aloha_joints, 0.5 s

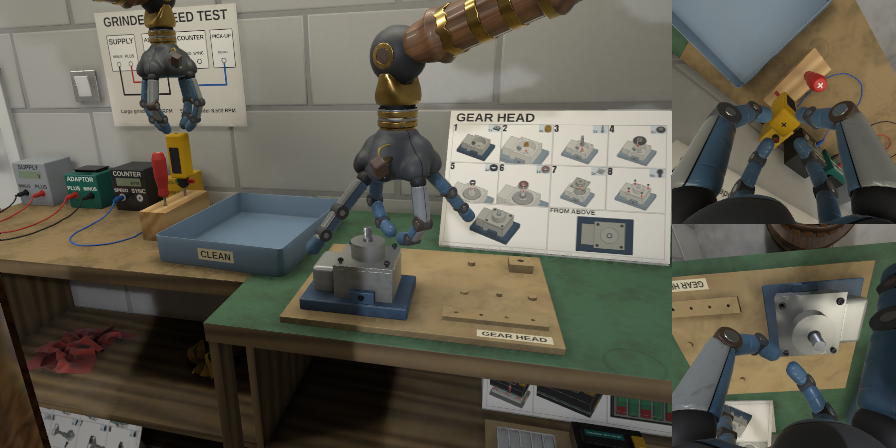R joints 38 72 -116 104 64 -70 25, 575 -107 965, 0 0 -100, 64 77 0, 19, tips 0 -19 163, 145 0 158, 0 19 163, -145 0 158. L joints 55 74 -89 69 75 -85 24, 775 512 1109, 0 0 -100, -99 -17 0, 52, tips 0 36 179, 36 0 179, 0 -35 178, -35 0 179. Torso joints 583. Base. Camera -123 -333 1251, 85 41 -33, 42 -91 -4
[0.962, 1.295, -1.549, 1.197, 1.306, -1.488, 0.412, 0.26, 0.000, 0.036, 0.179, 0.036, 0.000, 0.179, 0.000, -0.035, 0.178, -0.035, 0.000, 0.179, 0.668, 1.250, -2.027, 1.821, 1.119, -1.230, 0.432, 0.10, 0.000, -0.019, 0.163, 0.145, 0.000, 0.158, 0.000, 0.019, 0.163, -0.145, 0.000, 0.158, 0.583, 0.000, 0.000, 0.000]

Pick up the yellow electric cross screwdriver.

[0.933, 1.224, -1.588, 1.109, 1.263, -1.399, 0.378, 0.27, 0.000, 0.036, 0.179, 0.036, 0.000, 0.178, 0.000, -0.036, 0.178, -0.036, 0.000, 0.179, 0.837, 1.320, -2.068, 1.875, 1.153, -1.189, 0.310, 0.10, 0.000, -0.019, 0.163, 0.146, 0.000, 0.157, 0.000, 0.019, 0.163, -0.146, 0.000, 0.157, 0.582, 0.000, 0.000, 0.000]
